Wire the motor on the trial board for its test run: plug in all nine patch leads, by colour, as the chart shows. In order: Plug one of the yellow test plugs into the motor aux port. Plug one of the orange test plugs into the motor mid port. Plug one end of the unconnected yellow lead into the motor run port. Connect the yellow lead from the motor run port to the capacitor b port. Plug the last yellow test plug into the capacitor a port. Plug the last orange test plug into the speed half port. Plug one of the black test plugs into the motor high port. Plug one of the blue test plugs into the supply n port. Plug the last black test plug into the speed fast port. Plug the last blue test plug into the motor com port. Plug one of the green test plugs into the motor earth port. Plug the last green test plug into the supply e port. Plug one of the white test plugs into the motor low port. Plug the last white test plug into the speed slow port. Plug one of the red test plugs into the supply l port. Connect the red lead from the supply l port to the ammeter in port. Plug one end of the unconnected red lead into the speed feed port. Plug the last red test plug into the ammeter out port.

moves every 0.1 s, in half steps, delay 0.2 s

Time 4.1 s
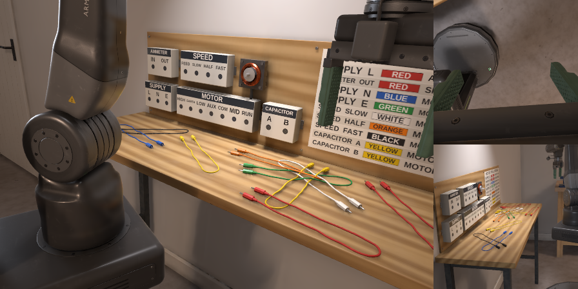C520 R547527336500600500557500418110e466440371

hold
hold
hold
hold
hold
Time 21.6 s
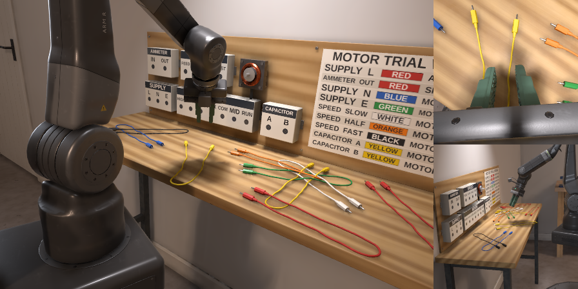C520 R494560468500588548600500501024e449445389

R456554580510492502500
R466566570511492501500
R483566553510492502500
R494558532507494502500
R501532516
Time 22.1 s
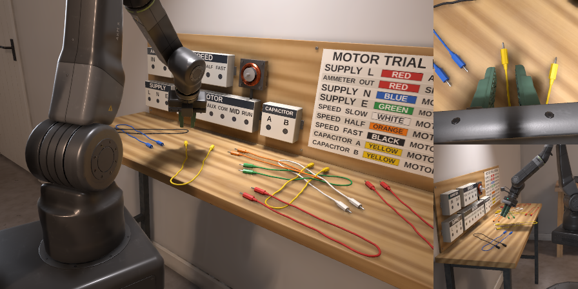C520 R480572491496584554600500508024e453449409

R500510503
hold
hold
R501498499
hold
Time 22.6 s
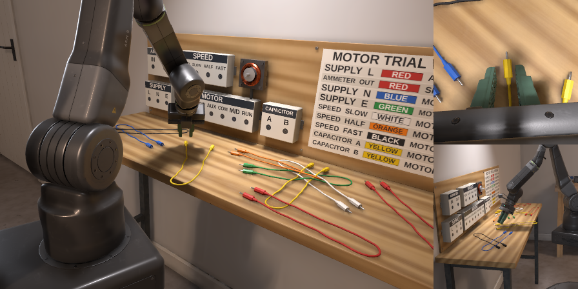C520 R479581495494582557599500511024e456453418

hold
R502496496
hold
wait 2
R500520508503500500500
R501542516
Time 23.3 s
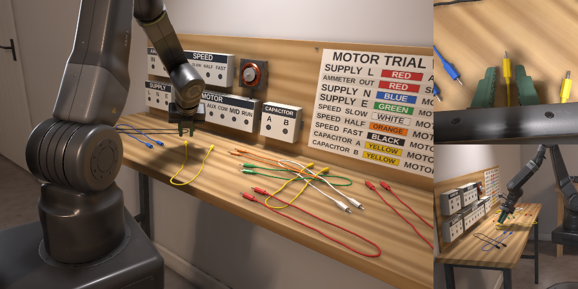C520 R480580495494582557599500511024e456453418

R499546517
R498536513
R498518507501500499500
hold
hold
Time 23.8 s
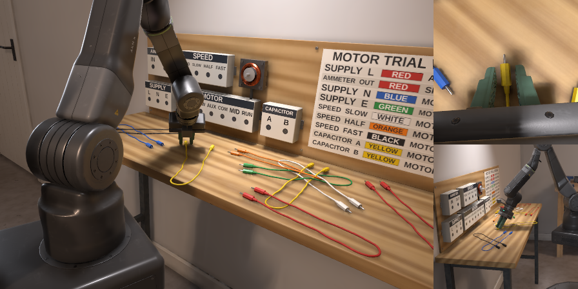C520 R480589499494582558599500511024e460458427

R499502499501500501477
hold
hold
hold
hold
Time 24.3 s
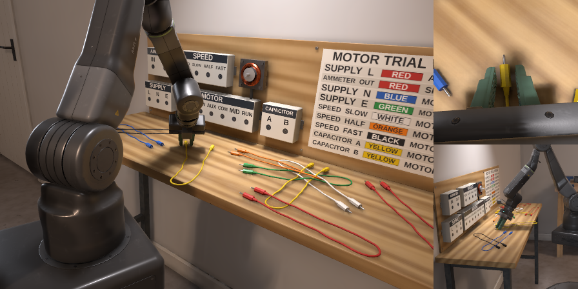C520 R480590499494581559599500511024e461458427

R500502500
hold
hold
R499474499494504500500
R500448500492508500500
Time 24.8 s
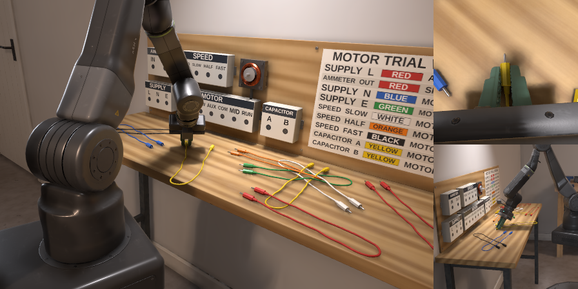C520 R480590499494581559599500511012e461458427

R500444500487514498500
R500454500483520499500
R503456506482526500500
R505456509483530502500
R509456513487532501500
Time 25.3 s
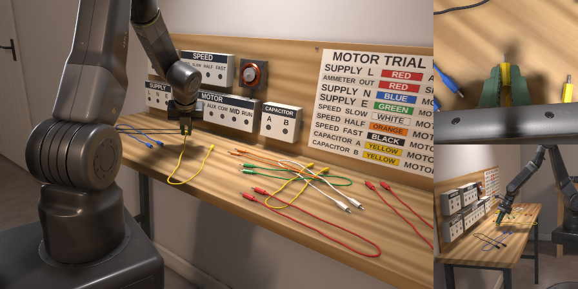C520 R480579499499586550600500501012e453454421

R513458521493536498500
R517462528500536500500
R521466535507534499500
R525472537512534495500
R528476540515532492500
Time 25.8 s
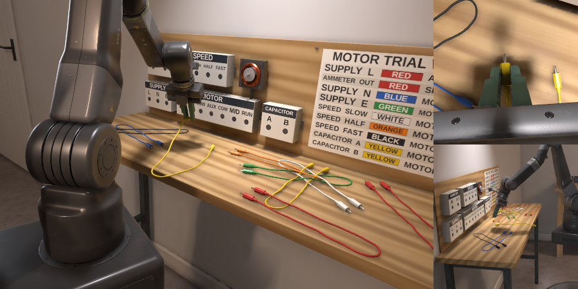C520 R483568505513591540595500470012e449452418

R526486538516530491500
R525498537516528491500
R520520528513520494500
R512540516509510495500
R505536506504504499500
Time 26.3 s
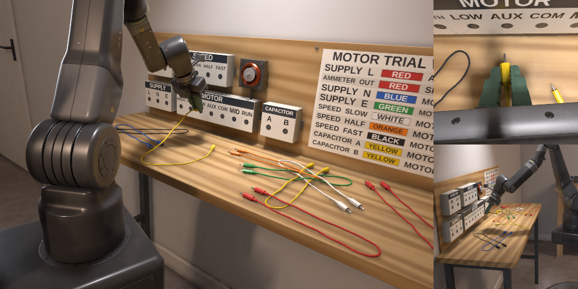C520 R490563515531584544582499443012e449455424

R501516499
hold
hold
hold
hold
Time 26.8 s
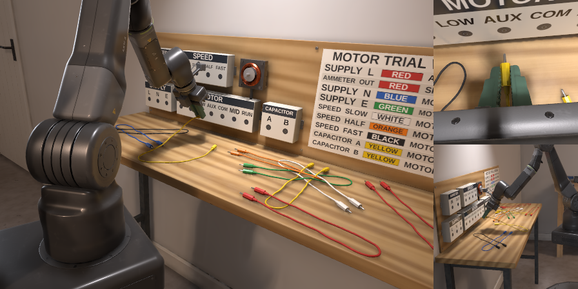C520 R491570518534582546580500440012e451458430

hold
R497498497
hold
R500498497
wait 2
R509498508503502497500
R519496518506502495500
R521496521
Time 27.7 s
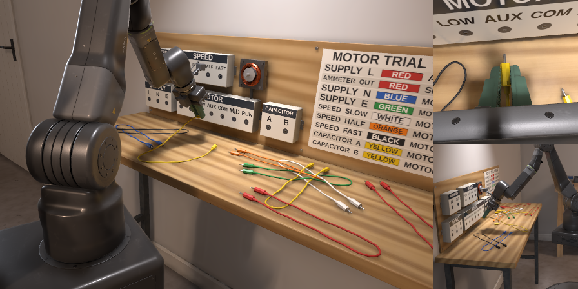C520 R491570518534582546580500440012e451458429

R522496518503500497500
R516498515
R511498512
R511498512501500499500
R512498513
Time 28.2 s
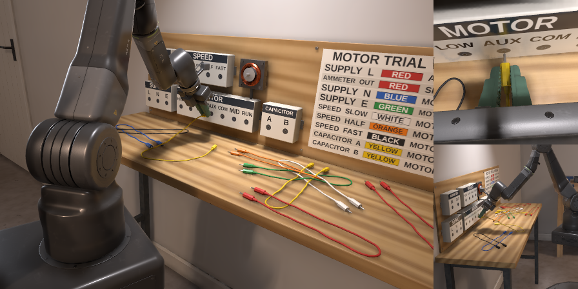C520 R496570523537580548579500439012e453460433

R516496518
R515496516
R507496507
R497496494
R496496493
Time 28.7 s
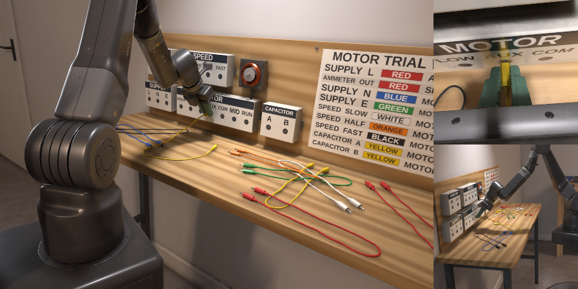C520 R498570526537580547579499439012e454462435

hold
hold
R496496493500500500515
hold
hold
hold
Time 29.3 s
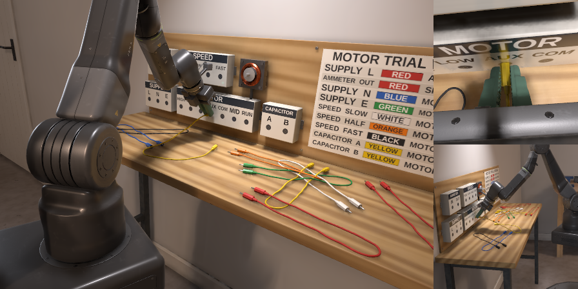C520 R498570526538579548579500439012e454462435

R497496494
hold
hold
hold
R490476480499498501508
R481456461496494504500
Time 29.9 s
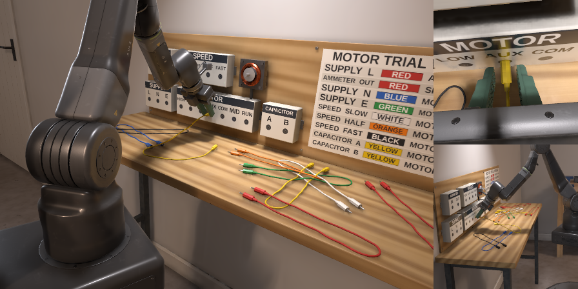C520 R498570526538579548579500439027e454461435

R483462445490486507500
R492486440484476509500
R499498442481470512500
R503502444480468510500
R509504444481468509500
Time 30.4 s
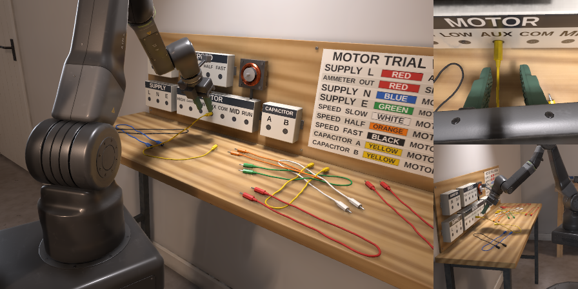C520 R495563515529584546585499448035e451455424

R514504444483466508500
R521500446484464506500
R530502449487464504500
R539504457494464500500
R547508463500462500500
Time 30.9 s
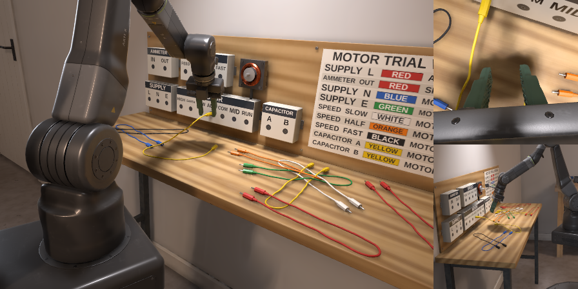C520 R498564500509592537597500478035e455452416

R550514469506462500500
R548520476508462500500
R545524478511462501500
R546524480513464502500
R545526481513464502500
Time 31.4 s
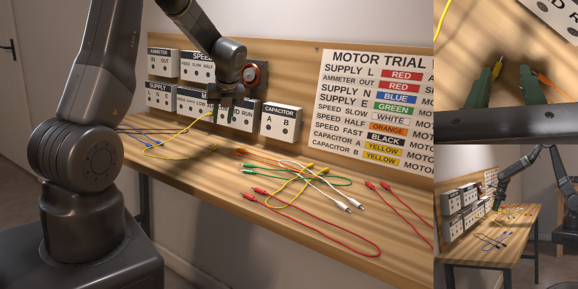C520 R510568491494592539599500513035e465454416

R545530484514464504500
R545530484514464506500
R542528484512466508500
R535524485511472506500
R526518487508478503500
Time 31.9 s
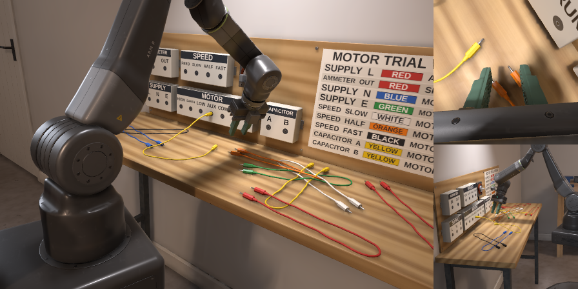C520 R523576487476586545589500546035e482461420

R513510491504488502500
R502502496501496501500
R499498499
hold
R499502501
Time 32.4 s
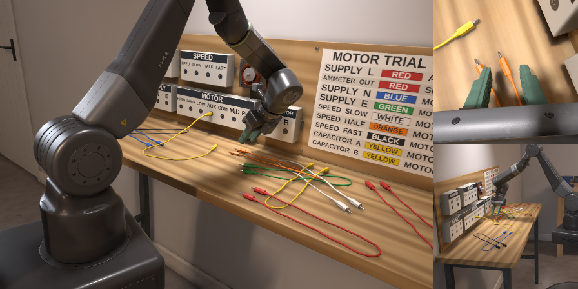C520 R529580484465582546580500560035e491467422

R493520507
R488538513
R486542515
R489536512
R494520505
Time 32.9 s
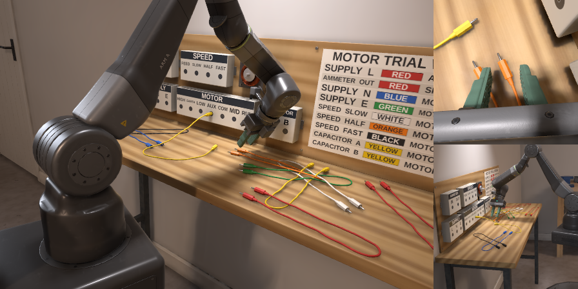C520 R528584486465582546580500560035e493469424

hold
hold
R499498499501500499465
hold
hold
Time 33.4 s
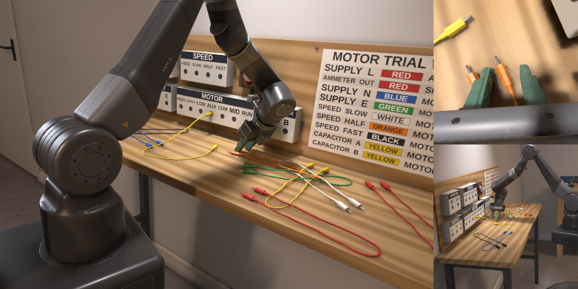C520 R527590488465582546580500560035e494472427

hold
hold
hold
hold
hold
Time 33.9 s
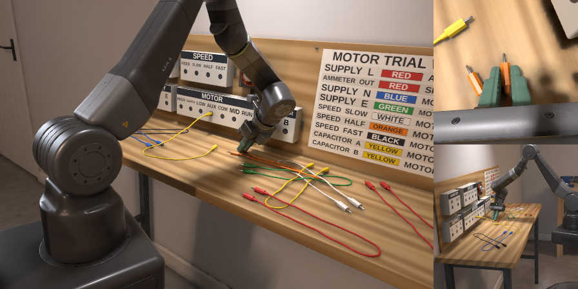C520 R527589488465582546580500560012e494471427

hold
hold
hold
hold
hold
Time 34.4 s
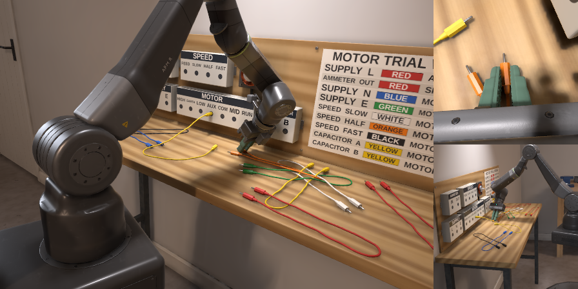C520 R527590488466582546580500560011e494471427

hold
R495468497500502500500
R489434497500508500500
R478414493500520500500
R468410491500532500500
R464408489500536500500
R464408489499538501500
